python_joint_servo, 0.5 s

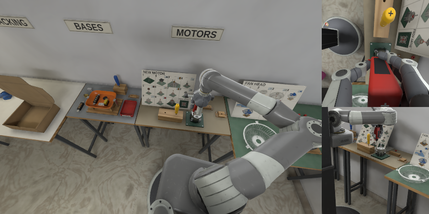R joints 54 86 95 122 130 -111 -83, 507 61 208, 3 1 -100, 99 12 3, 35, tips 0 -23 174, 30 15 175, 0 36 179, -30 18 176. Torso joints 854. Base. Camera 9 175 911, 54 14 -83, 26 -97 0
arm.servo_j([0.947, 1.508, 1.651, 2.135, 2.273, -1.938, -1.442])
arm.gripper.move(0.035)
arm.move_thumb(0.000, -0.023, 0.174)
arm.move_index(0.030, 0.015, 0.175)
arm.move_middle(0.000, 0.036, 0.179)
arm.move_ring(-0.030, 0.018, 0.176)
torso.move(0.854)
base.move(0.000, 0.000, 0.000)

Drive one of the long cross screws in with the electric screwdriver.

arm.servo_j([0.945, 1.522, 1.649, 2.134, 2.262, -1.946, -1.437])
arm.gripper.move(0.021)
arm.move_thumb(0.000, -0.002, 0.166)
arm.move_index(0.030, 0.014, 0.175)
arm.move_middle(0.000, 0.003, 0.169)
arm.move_ring(-0.030, 0.014, 0.174)
